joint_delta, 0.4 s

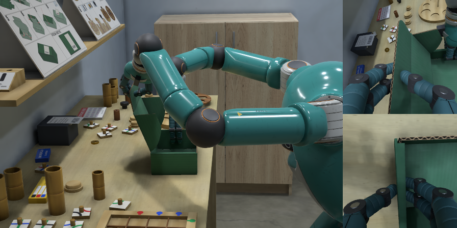R joints 118 65 -72 107 101 -88 -24, 502 -123 42, -1 8 -100, -4 100 8, 4, tips 0 -11 145, 12 10 146, -12 10 146. L joints 114 55 -42 88 -85 76 -124, 616 11 234, 30 -66 -69, -93 -6 -35, 0, tips 0 8 144, 12 -10 148, -12 -3 145. Torso joints 313. Base. Camera 367 1558 635, 8 -95 -29, -100 -8 -3

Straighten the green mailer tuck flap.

R503501493499501504497496t500519490i500486494m500485493 L428544472626349359490500t500478489i500527485m500515492 T501 B500500500
